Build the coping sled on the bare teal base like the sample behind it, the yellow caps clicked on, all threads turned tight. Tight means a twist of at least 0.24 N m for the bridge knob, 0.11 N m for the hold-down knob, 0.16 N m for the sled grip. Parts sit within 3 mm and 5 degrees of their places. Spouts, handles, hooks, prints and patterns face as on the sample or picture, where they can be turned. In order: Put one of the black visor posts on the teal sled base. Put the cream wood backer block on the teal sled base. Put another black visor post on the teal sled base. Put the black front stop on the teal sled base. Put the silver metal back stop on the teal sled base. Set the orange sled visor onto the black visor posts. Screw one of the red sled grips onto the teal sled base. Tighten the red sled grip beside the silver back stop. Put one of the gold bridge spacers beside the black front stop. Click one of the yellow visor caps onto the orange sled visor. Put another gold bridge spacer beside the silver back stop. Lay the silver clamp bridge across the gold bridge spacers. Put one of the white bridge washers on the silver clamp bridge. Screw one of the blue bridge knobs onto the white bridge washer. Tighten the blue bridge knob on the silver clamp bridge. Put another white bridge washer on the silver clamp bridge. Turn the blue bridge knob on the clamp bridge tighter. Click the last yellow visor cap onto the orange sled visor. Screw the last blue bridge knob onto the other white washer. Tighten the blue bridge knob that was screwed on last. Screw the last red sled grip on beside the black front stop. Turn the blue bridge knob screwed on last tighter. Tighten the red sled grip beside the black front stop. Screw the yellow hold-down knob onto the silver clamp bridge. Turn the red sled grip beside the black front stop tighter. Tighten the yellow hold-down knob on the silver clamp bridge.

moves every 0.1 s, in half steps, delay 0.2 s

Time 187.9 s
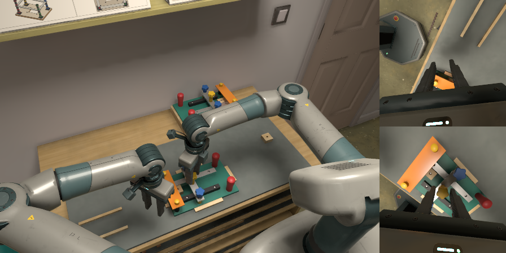C546 R505733404500600500532500595040e585660433 L474727368500600500413500549038e406644320

R501498498500346500500
R503498499500348500500
R503498499500348500500
R503498499500348500500
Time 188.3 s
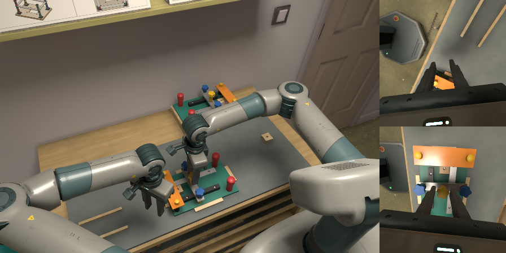C546 R505732404500600500449500586040e585659433 L474727368500600500413500549038e406644320

R503498499500348500500
R503498499500348500500
R503498499500348500500
R503498499500348500500
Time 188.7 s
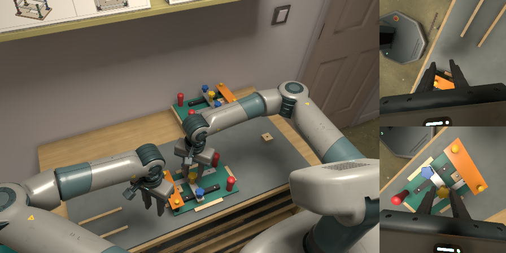C546 R505732404500600500404500529040e585659433 L474727368500600500413500549038e406644320

R503498499500348500500e497490501
R503498499500348500500
R503498499500352500500
R501498498500390500500
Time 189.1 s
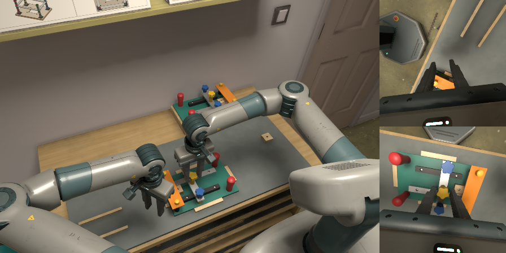C546 R505732404500600500421500438040e585658433 L474727368500600500413500549038e406645320

R501498498500440500486
R503498499500516500500
R503498499500580500500
R503498499500624500500
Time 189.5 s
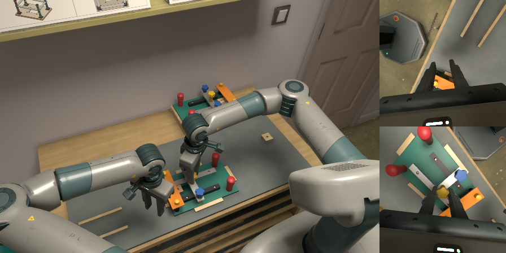C546 R505732404500600500454500411032e585658433 L474727368500600500413500549038e406645320

R503498499500644500493
R503498499500650500504
R503500499500652500500
R503500499500652500500
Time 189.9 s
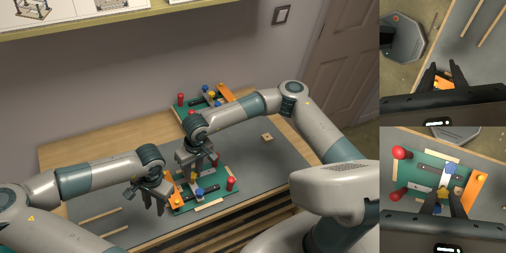C546 R505732404500600500407500464032e585659433 L474727368500600500413500549038e406645320

R503500499500652500500
R503500499500652500500e500500500
R503500499500652500500
R503500499500652500500
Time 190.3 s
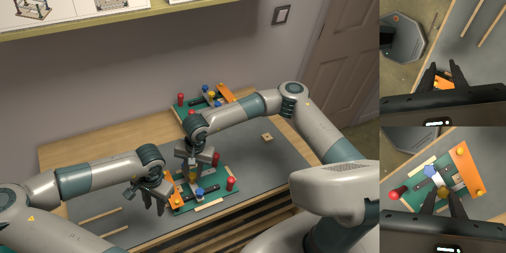C546 R505732404500600500412500547032e585659433 L474727368500600500413500549038e406644320

R503500499500654500500
R503500499500654500500
R503500499500654500500
R503500499500652500500
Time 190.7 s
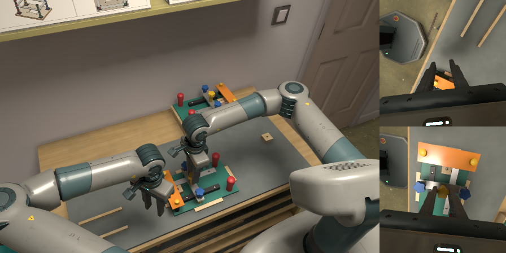C546 R505733404500600500477500597032e585660433 L474727368500600500413500549038e406644320

R503500499500652500500
R503500499500652500500
R503500499500652500500e500504500
R503500499500652500500
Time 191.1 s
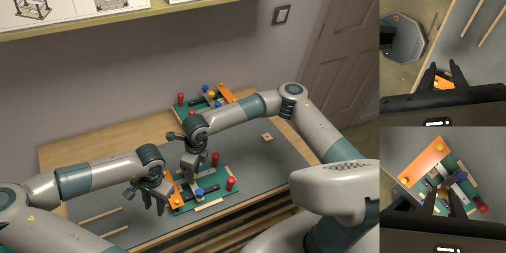C546 R505733404500600500558500581032e585661433 L474727368500600500413500549038e406644320

R503500499500652500500
R503500499500652500500
R503500499500654500500
R503500499500654500500
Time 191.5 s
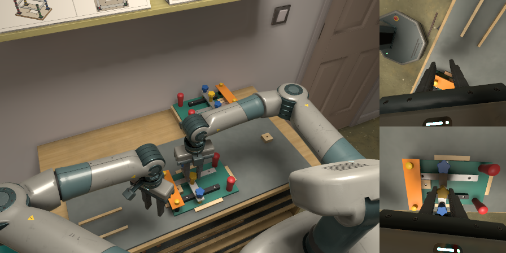C546 R505733404500600500598500520032e585661433 L474727368500600500413500549038e406644320

R503500499500648500500
R503500499500610500500
hold
R503500499500526500500
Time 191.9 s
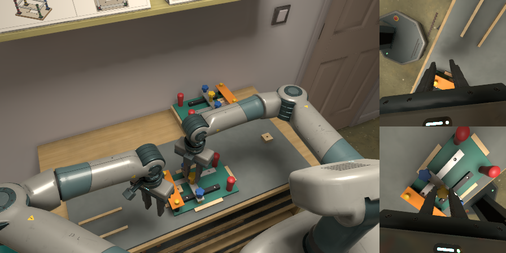C546 R505733404500600500576500435032e585663433 L474727368500600500413500549038e406644320

hold
hold
hold
R503500499500452500510
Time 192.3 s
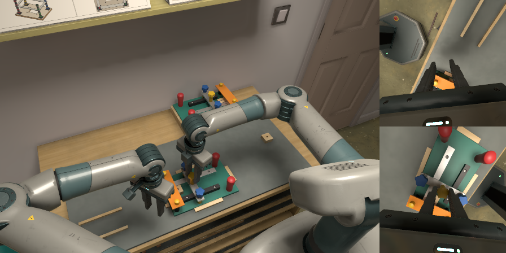C546 R505733404500600500568500427032e585664433 L474727368500600500413500549038e406644320

R503500499500406500508
R503498499500368500500e502490501
R503496499499354502500
R503496499501350503500
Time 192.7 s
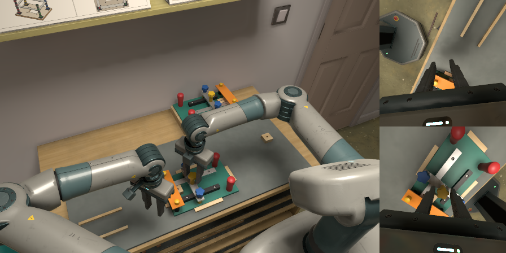C546 R505733404500600500591499459040e585663433 L474727368500600500413500549038e406644320

R503498499501348503500
R503498499502348501500
R501498498500348500500
R501498498500348500500
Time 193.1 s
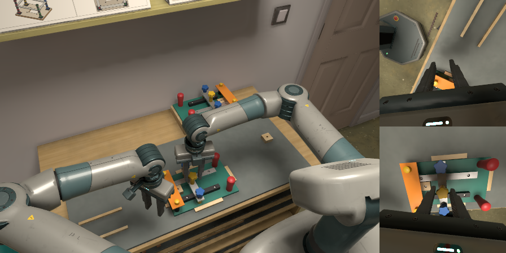C546 R505733404500600500591500541040e586662433 L474727368500600500413500549038e406644320

R501498498500346500500
R503498499500346500500
R503498499500348500500e502492501
R503498499500348500500
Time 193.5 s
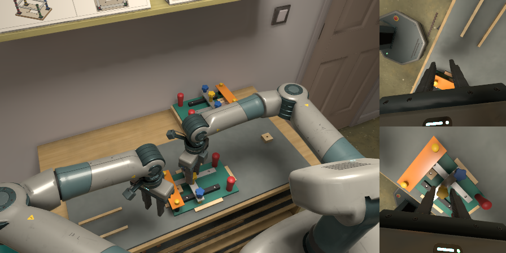C546 R505733404500600500529500596040e585661433 L474727368500600500413500549038e406644320

R503498499500348500500
R503498499500348500500
R503498499500348500500
R503498499500348500500
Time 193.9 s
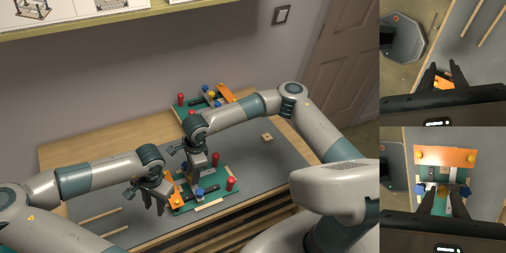C546 R505733404500600500447500585040e585660433 L474727368500600500413500549038e406644320

R503498499500348500500
R501498498500348500500e502492501
R502498497500348500500
R504498498500346500500
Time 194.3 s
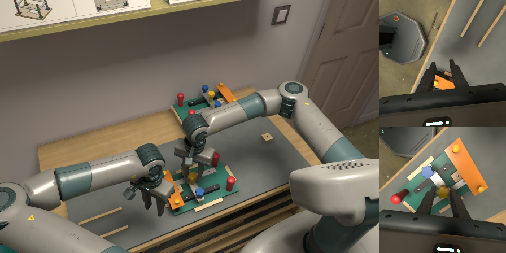C546 R505733404500600500401500517040e585659433 L474727368500600500413500549038e406644320

R504498498500346500500
R503498499500348500500
R503498499500356500500
R503498499500396500500
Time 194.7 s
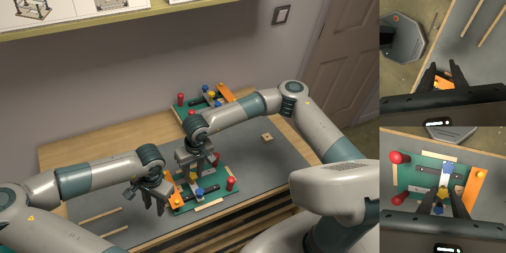C546 R505733404500600500423500436040e585658433 L474727368500600500413500549038e406644320

R503500499500448500486
R503500499500524500500
R503500499500586500500
R503500499500626500500e500502500
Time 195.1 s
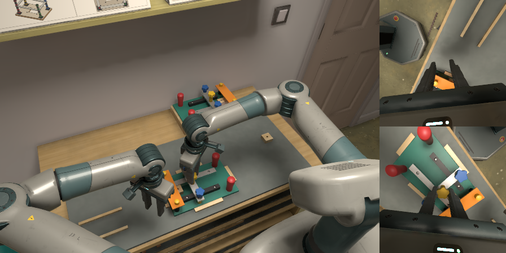C546 R505733404500600500453500412032e585658433 L474727368500600500413500549038e406644320

R503500499500644500493
R503500499500650500504
R503500499500652500500
R503500499500652500500
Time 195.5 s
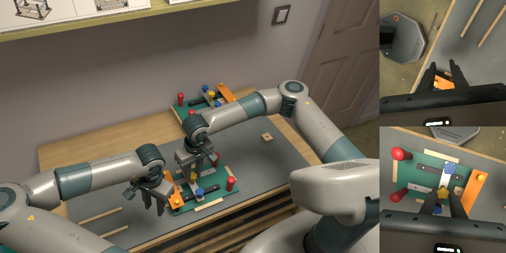C546 R505733404500600500406500466032e585658433 L474727368500600500413500549038e406644320

R503500499500652500500
R503500499500652500500e500504500
R503500499500652500500
R503500499500652500500
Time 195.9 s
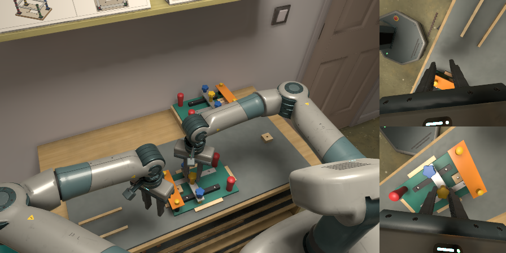C546 R505733404500600500408500539032e585659433 L474727368500600500413500549038e406644320

R503500499500654500500
R503500499500654500500
R503500499500652500500
R504500500500652500500e500502500
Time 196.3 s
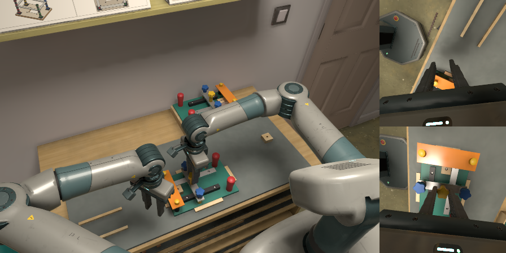C546 R505733404500600500469500595032e585660433 L474727368500600500413500549038e406644320

R504500500500652500500
R503500499500652500500
R503500499500652500500
R503500499500652500500
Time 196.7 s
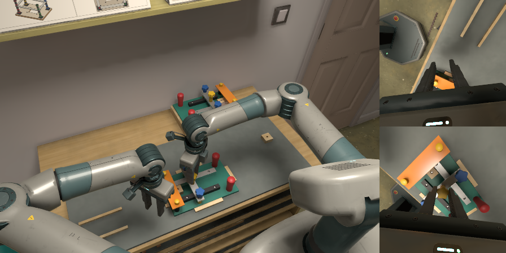C546 R505733404500600500560500580032e585660433 L474727368500600500413500549038e406644320

R503500499500654500500
R503500499500654500500
R503500499500652500500
R503500499500652500500
